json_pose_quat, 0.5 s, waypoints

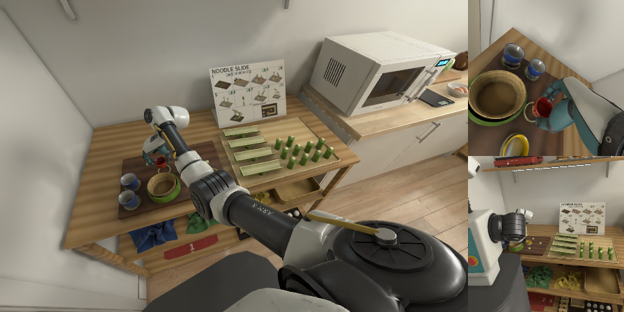R 626 -6 884, 1 1 -100, 34 94 1, 40, tips 15 17 125, 23 73 125, 7 72 125, -10 43 56, -22 41 51. Base. Head -29 47. Camera 79 -40 1450, 57 -33 -75, -48 -88 2
{"arm": {"position": [0.626, -0.006, 0.884], "rotation": [0.002, 0.172, 0.985, 0.003], "gripper": 0.040, "thumb": [0.015, 0.017, 0.125], "index": [0.023, 0.073, 0.125], "middle": [0.007, 0.072, 0.125], "ring": [-0.010, 0.043, 0.056], "little": [-0.022, 0.041, 0.051]}, "base": [0.000, 0.000, 0.000], "head": [-0.499, 0.819]}

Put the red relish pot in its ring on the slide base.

{"arm": {"position": [0.627, -0.006, 0.848], "rotation": [0.012, 0.172, 0.985, 0.002], "gripper": 0.026, "thumb": [0.016, 0.026, 0.124], "index": [0.023, 0.071, 0.125], "middle": [0.007, 0.068, 0.125], "ring": [-0.011, 0.044, 0.055], "little": [-0.021, 0.041, 0.051]}}
